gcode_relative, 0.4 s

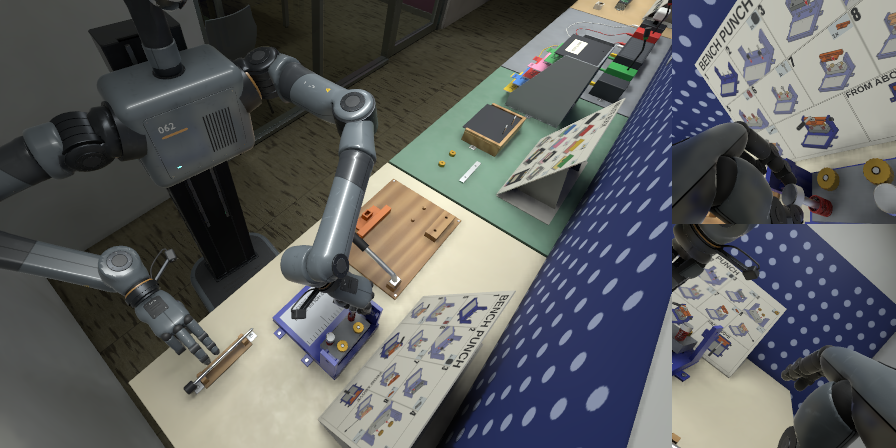R 479 -245 139, 49 8 -87, 86 13 50, 96, tips 17 -13 122, 29 106 123, 6 107 125, -13 40 67. L 623 76 114, -8 16 -98, -77 -64 -4, 8, tips 17 -29 123, 25 -62 125, 6 -45 65, -13 -42 59. Base. Camera 821 -183 874, -44 40 -80, 64 77 4

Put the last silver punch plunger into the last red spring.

T2 G91 G1 X0.3 Y0.1 Z-18.1 A0.0 B0.0 C0.0 S0.0
